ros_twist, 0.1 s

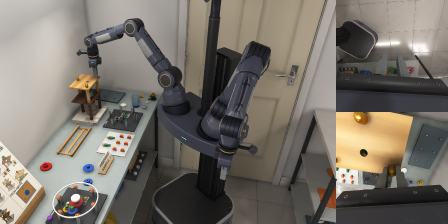R 274 -686 284, 0 0 -100, -60 -80 0, 17. L 321 440 326, 0 0 -100, 86 50 0, 22. Base. Camera 1022 936 1165, -53 -64 -56, -77 63 2

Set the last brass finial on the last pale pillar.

right_twist: {linear: {x: -0.005, y: 0.000, z: 0.011}, angular: {x: 0.00, y: 0.00, z: 0.00}}
right_gripper: {position: 0.000}
left_twist: {linear: {x: 0.000, y: 0.000, z: 0.000}, angular: {x: 0.00, y: 0.00, z: 0.00}}
left_gripper: {position: 0.022}
cmd_vel: {linear: {x: 0.000, y: 0.000}, angular: {z: 0.00}}
